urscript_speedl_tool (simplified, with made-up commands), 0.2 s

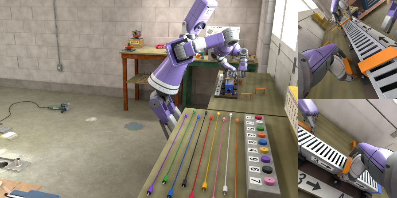R 601 525 2081, 1 100 -1, 96 -1 -28, 41, tips 15 9 124, 15 84 125, 6 45 62, -10 43 56. L 745 571 2287, 0 100 0, 23 0 97, 41, tips 15 -9 124, 15 -86 125, 6 -44 72, -10 -41 64. Base. Camera 1499, 0 31 95, 100 0 0

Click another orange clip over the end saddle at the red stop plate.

right: speedl(in_tool([-0.001, 0.002, -0.050, 0.00, 0.00, 0.00]), a=5)
right: rq_move(188)
right: set_thumb([0.000, 0.000, 0.000])
right: set_index([0.000, 0.000, 0.000])
right: set_middle([0.000, 0.000, 0.000])
right: set_ring([0.000, 0.000, 0.000])
left: speedl(in_tool([0.000, 0.000, 0.000, 0.00, 0.00, 0.00]), a=5)
left: rq_move(188)
left: set_thumb([0.000, 0.032, 0.005])
left: set_index([0.000, -0.028, 0.004])
left: set_middle([0.000, 0.000, -0.012])
left: set_ring([0.000, 0.000, -0.012])
set_base([0.000, 0.000, 0.00])
